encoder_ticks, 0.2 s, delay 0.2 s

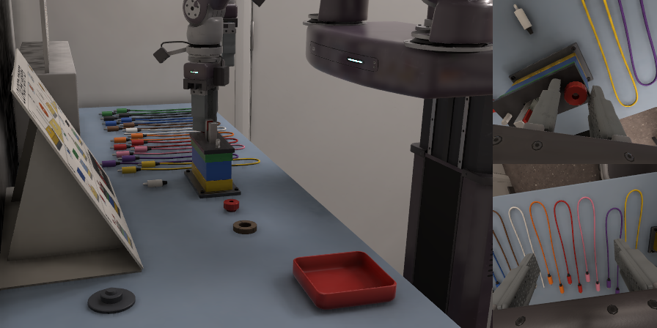R joints 52 8 31 119 0 22 -52, 234 -413 1059, 0 0 -100, 0 100 0, 94. L joints -55 46 29 67 0 38 -165, 334 -195 963, 0 1 -100, -63 -77 -1, 37. Torso joints 837. Base. Camera 671 1015 1264, -32 -90 -29, -94 33 1
2640,2135,2399,3403,2045,2302,1459,94,1427,2568,2383,2806,2044,2485,176,37,837,0,0,2048

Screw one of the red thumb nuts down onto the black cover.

2639,2135,2399,3404,2045,2302,1459,94,1427,2570,2382,2804,2047,2485,503,32,837,0,0,2048
